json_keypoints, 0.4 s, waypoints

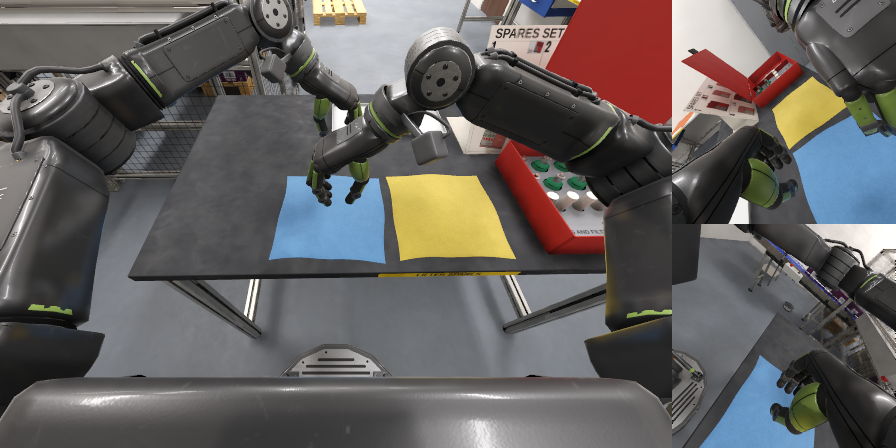R 370 -3 155, -1 0 -100, 2 100 0, 22, tips 15 28 124, 21 65 125, 4 65 126, -12 66 122, -27 68 109. L 536 -2 154, 0 -1 -100, 1 100 -1, 22, tips 15 -28 124, 21 -65 126, 4 -66 125, -12 -65 121, -28 -68 109. Base. Head 0 55. Camera 95 2 471, 57 0 -82, 0 -100 0
{"right": {"points": [371.0, -2.8, 275.1, 369.6, -23.7, 155.1, 370.6, 18.4, 155.1], "thumb": [15.1, 28.2, 124.2], "index": [21.1, 65.4, 125.3], "middle": [3.8, 65.3, 125.6], "ring": [-12.1, 66.0, 121.8], "little": [-27.4, 67.6, 109.0]}, "left": {"points": [536.3, -0.6, 274.4, 536.6, 19.5, 154.2, 536.3, -22.7, 154.6], "thumb": [14.9, -28.2, 124.5], "index": [21.1, -65.2, 125.8], "middle": [3.6, -65.7, 124.8], "ring": [-12.3, -65.4, 121.3], "little": [-27.9, -67.6, 109.3]}, "base": [0.0, 0.0, 0.000], "head": [0.000, 0.962]}

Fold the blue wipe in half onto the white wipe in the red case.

{"right": {"points": [371.1, -3.8, 275.1, 370.3, -24.1, 155.0, 370.6, 17.9, 155.2], "thumb": [14.9, 27.7, 124.3], "index": [21.0, 65.8, 125.2], "little": [-28.0, 67.4, 109.5]}, "left": {"points": [537.1, -1.7, 274.3, 536.7, 19.7, 154.3, 536.8, -23.5, 154.3], "thumb": [14.8, -28.3, 124.5], "index": [21.2, -65.2, 125.8], "middle": [3.8, -66.2, 125.0], "ring": [-12.4, -65.9, 122.0], "little": [-27.3, -67.5, 109.2]}, "base": [0.1, 17.9, 0.000], "head": [0.002, 0.960]}
